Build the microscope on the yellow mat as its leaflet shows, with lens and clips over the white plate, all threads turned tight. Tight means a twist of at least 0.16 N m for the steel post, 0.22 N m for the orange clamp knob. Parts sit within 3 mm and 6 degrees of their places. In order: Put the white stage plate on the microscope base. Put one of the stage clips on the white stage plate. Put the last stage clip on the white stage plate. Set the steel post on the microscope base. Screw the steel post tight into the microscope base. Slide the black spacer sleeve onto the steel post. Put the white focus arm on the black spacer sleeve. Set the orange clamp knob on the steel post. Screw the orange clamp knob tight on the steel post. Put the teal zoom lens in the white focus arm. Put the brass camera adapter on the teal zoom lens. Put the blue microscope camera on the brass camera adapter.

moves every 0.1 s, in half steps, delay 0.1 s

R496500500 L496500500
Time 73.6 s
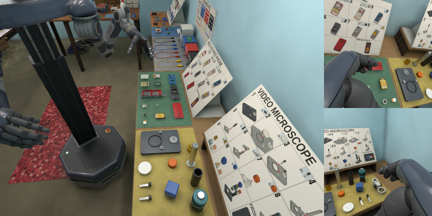C545 R410601332564572529568466435096t515488623i521606624m504606625r487607622l472604602e337643362 L472611456494555417403478493096t515512623i521394624m504394625r487393622l472396602e406638523

B501499503
B504496510
B507492520
B511487530
B515483539
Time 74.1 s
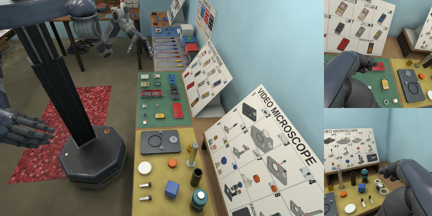C545 R416601331562572532571466439096t515488623i521606624m504606625r487607622l472604602e341643357 L471611458498555417403477487096t515512623i521394624m504394625r487393622l472396602e401638522

B519480548
B521477556
B523474564
B526473569
B529472572
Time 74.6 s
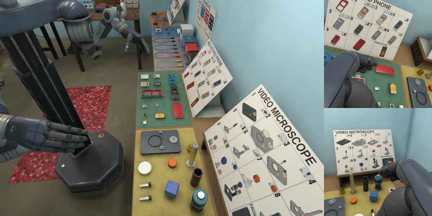C545 R440601329553571545583466456096t515488623i521606624m504606625r487607622l472604602e362643339 L466610466517555418409478466096t515512623i521394624m504394625r487393622l472396602e383638512

L498502502 B530470575
B531469578
B531469579
B531469579
B530470577
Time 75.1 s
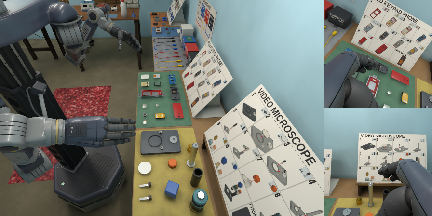C545 R475601337536571560593466485096t515488623i521606624m504606625r487607622l472604602e395643323 L455610475542555428425478438096t515512623i521394624m504394625r487393622l472396602e364638495

B529471574
B527473570
B525474564
B522477557
B519480550
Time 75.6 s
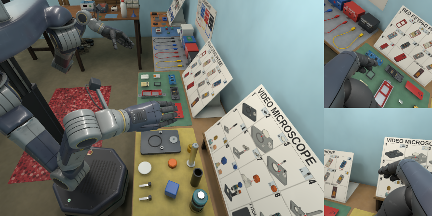C545 R497601350521571567594466507096t515488623i521606624m504606625r487607622l472604602e427643317 L447610479558555440441478423096t515512623i521394624m504394625r487393622l472396602e353638475

B516483542
B512486533
B508491523
B505495513
hold
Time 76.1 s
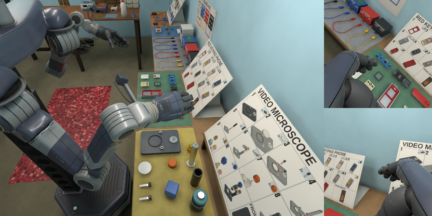C545 R507601358513571569592466517096t515488623i521606624m504606625r487607622l472604602e440643317 L442610481564555447450478416096t515512623i521394624m504394625r487393622l472396602e349638466

hold
hold
hold
R498500502
hold
hold
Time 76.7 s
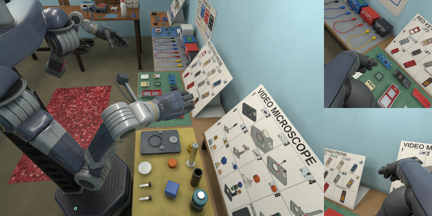C545 R507601358514571569592466517096t515488623i521606624m504606625r487607622l472604602e440643317 L443610481564555447450478417096t515512623i521394624m504394625r487393622l472396602e349638466

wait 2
Ri501500500m501500500r500484501l500495502
Ri502500500r500456492l502471507
Rm502500500r502437465l506442492
Ri502500500r503451448l507440464
Rr503476456l505465455
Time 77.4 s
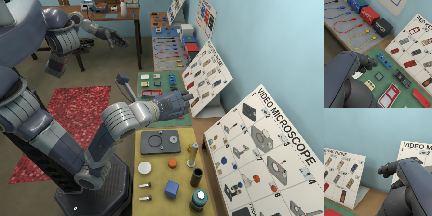C545 R507601358514571569592466517096t515488623i523605624m506606625r489544591l477548596e440643317 L443610481564555447450478416096t515512623i521394624m504394625r487393622l472396602e349638466

Rr501496478l501492466
Rl500501488
Rr500501496l501500495
Rl501500497
Rr500500498l500500498 Li501500500m501500500r500516501l500505502
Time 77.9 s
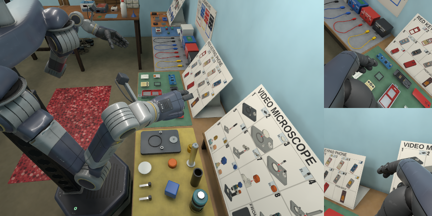C545 R507601358514571569592466517096t515488623i524605624m506606625r490540567l479539561e440643317 L443610481564555447450478416096t515512623i521394624m504394625r487393622l472396602e349638466

Rr500500499l500500498 Li502500500r500543492l502529507
Rl500500499 Lm502500500r502563465l506558492
Li502500500r503550448l507560464
Lr503524456l505535455
Lr501504478l501508466
